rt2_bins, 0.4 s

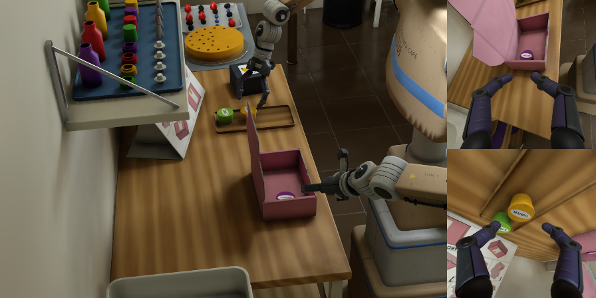R 475 -404 80, 33 30 -89, -66 75 1, 73, tips 0 -45 146, 0 45 147. L 375 205 173, 37 -68 -63, -93 -23 -30, 31, tips 0 24 146, 0 -24 146. Base. Camera 660 1454 1237, -4 -81 -59, -99 9 -6

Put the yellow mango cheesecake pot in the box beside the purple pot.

0 129 129 97 128 128 128 106 128 128 128 128 128 128 128 128 128 128 128 128 192 128 128 128 128 128 128 128 128 128
